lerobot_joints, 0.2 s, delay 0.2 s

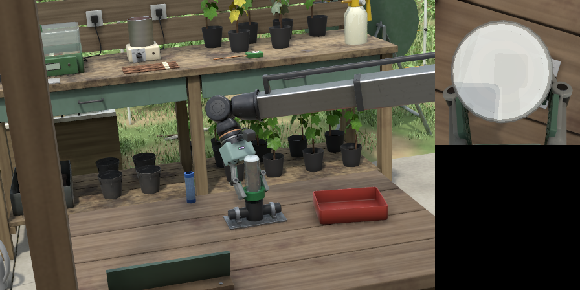R joints 9 83 228 228 27 -107 -130, 876 -30 79, -32 49 -81, 84 55 0, 57. Torso joints 702. Base. Camera 834 1679 770, 7 -95 -31, -100 -5 -7
{"j1.pos": 8.9, "j2.pos": 83.2, "j3.pos": 228.2, "j4.pos": 228.1, "j5.pos": 26.8, "j6.pos": -107.1, "j7.pos": -129.7, "grip.pos": 59, "t1.pos": 702.2, "forward.pos": 0.0, "left.pos": 0.0, "turn_left.pos": 0.0}

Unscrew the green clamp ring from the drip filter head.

{"j1.pos": 7.2, "j2.pos": 83.4, "j3.pos": 241.0, "j4.pos": 241.0, "j5.pos": 20.8, "j6.pos": -113.3, "j7.pos": -143.0, "grip.pos": 75, "t1.pos": 702.0, "forward.pos": 0.0, "left.pos": 0.0, "turn_left.pos": 0.0}
